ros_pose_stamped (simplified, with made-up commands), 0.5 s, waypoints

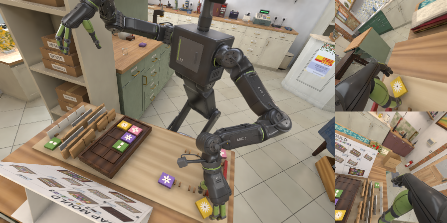R 579 -105 420, 0 0 -100, 100 0 0, 96, tips 15 -12 123, 21 106 124, 4 106 125, -13 107 122, -28 104 102. L 466 493 60, 0 0 -100, -33 -94 0, 70, tips 15 -4 125, 24 -89 126, 7 -89 126, -10 -40 66, -22 -40 59. Base. Camera 763 527 647, -56 -53 -64, -74 67 10
right_pose: {position: {x: 0.5788, y: -0.1051, z: 0.4200}, orientation: {x: -0.707, y: -0.707, z: 0.002, w: 0.000}}
right_gripper: {position: 0.0960}
right_thumb: {thumb_x: 0.0149, thumb_y: -0.0120, thumb_z: 0.1231}
right_index: {index_x: 0.0211, index_y: 0.1056, index_z: 0.1242}
right_middle: {middle_x: 0.0039, middle_y: 0.1063, middle_z: 0.1253}
right_ring: {ring_x: -0.0126, ring_y: 0.1067, ring_z: 0.1216}
right_little: {little_x: -0.0282, little_y: 0.1043, little_z: 0.1022}
left_pose: {position: {x: 0.4660, y: 0.4926, z: 0.0602}, orientation: {x: 0.986, y: -0.166, z: 0.001, w: 0.000}}
left_gripper: {position: 0.0701}
left_thumb: {thumb_x: 0.0147, thumb_y: -0.0041, thumb_z: 0.1247}
left_index: {index_x: 0.0239, index_y: -0.0892, index_z: 0.1255}
left_middle: {middle_x: 0.0066, middle_y: -0.0892, middle_z: 0.1257}
left_ring: {ring_x: -0.0097, ring_y: -0.0403, ring_z: 0.0659}
left_little: {little_x: -0.0218, little_y: -0.0395, little_z: 0.0590}
base: {forward: 0.0000, left: 0.0000, turn_left: 0.000}

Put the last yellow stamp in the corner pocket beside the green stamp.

right_pose: {position: {x: 0.5782, y: -0.1054, z: 0.4202}, orientation: {x: -0.707, y: -0.707, z: 0.001, w: 0.000}}
left_pose: {position: {x: 0.4647, y: 0.4957, z: 0.0546}, orientation: {x: 0.989, y: -0.146, z: -0.001, w: -0.003}}
left_gripper: {position: 0.0705}
left_thumb: {thumb_x: 0.0147, thumb_y: -0.0038, thumb_z: 0.1246}
left_index: {index_x: 0.0239, index_y: -0.0894, index_z: 0.1255}
left_middle: {middle_x: 0.0065, middle_y: -0.0894, middle_z: 0.1257}
left_ring: {ring_x: -0.0097, ring_y: -0.0403, ring_z: 0.0652}
left_little: {little_x: -0.0215, little_y: -0.0395, little_z: 0.0586}
base: {forward: 0.0001, left: 0.0001, turn_left: 0.000}
